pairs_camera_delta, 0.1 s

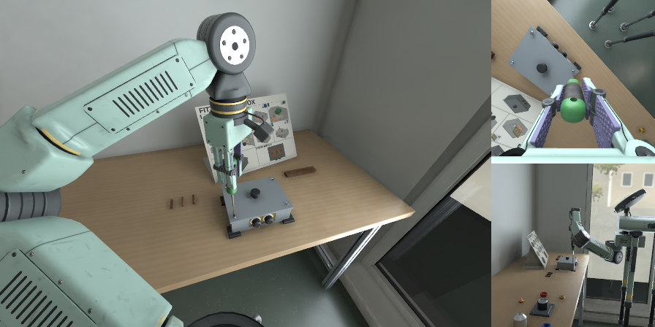R -31 24 398, -1 79 61, -51 52 -68, 30. Base. Head -16 37. Camera 491, 0 -80 -61

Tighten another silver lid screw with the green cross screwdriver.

position x=+0 y=+3 z=+1 rotation rx=+0.0 ry=+23.8 rz=+18.1 grip=-30 | base forward=+0 left=+0 turn_left=+0.0 | head pan=+0.1 tilt=+0.0
